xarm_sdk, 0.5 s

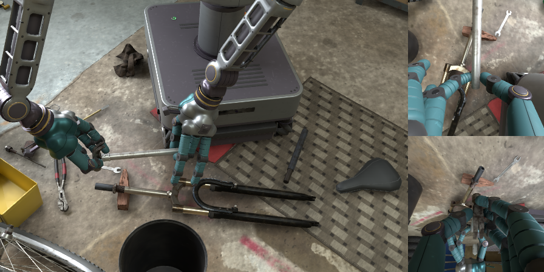R 469 -511 250, -8 51 -86, -99 -16 0, 22, tips 0 -22 232, 37 10 231, 0 28 236, -37 10 231. L 448 -242 211, 3 -37 -93, -100 -7 0, 15, tips 0 23 231, 37 -125 232, 0 -20 234, -37 -124 232. Camera 1372 -420 1402, -62 18 -76, 20 98 7
right.set_servo_cartesian([468.5, -511.2, 250.4, -179.8, 31.2, -80.6])
right.set_gripper_position(91)
right.move_thumb(0.0, -21.9, 231.7)
right.move_index(36.8, 10.5, 231.4)
right.move_middle(0.0, 27.9, 236.4)
right.move_ring(-36.8, 9.9, 231.3)
left.set_servo_cartesian([448.2, -242.1, 211.2, -179.8, -21.7, -85.9])
left.set_gripper_position(63)
left.move_thumb(0.0, 22.9, 231.1)
left.move_index(36.8, -125.4, 231.7)
left.move_middle(0.0, -20.4, 234.0)
left.move_ring(-36.8, -124.5, 232.1)

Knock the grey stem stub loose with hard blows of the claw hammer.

right.set_servo_cartesian([469.1, -511.6, 251.4, -179.8, 30.8, -80.6])
right.set_gripper_position(150)
right.move_thumb(0.0, -31.9, 231.7)
right.move_index(36.9, 27.0, 233.4)
right.move_middle(0.0, 35.3, 234.9)
right.move_ring(-36.9, 26.6, 233.3)
left.set_servo_cartesian([448.6, -242.6, 211.5, -179.8, -22.1, -85.4])
left.set_gripper_position(1)
left.move_thumb(0.0, 8.5, 225.9)
left.move_index(36.9, -122.9, 232.7)
left.move_middle(0.0, 2.6, 224.3)
left.move_ring(-36.9, -123.0, 232.6)
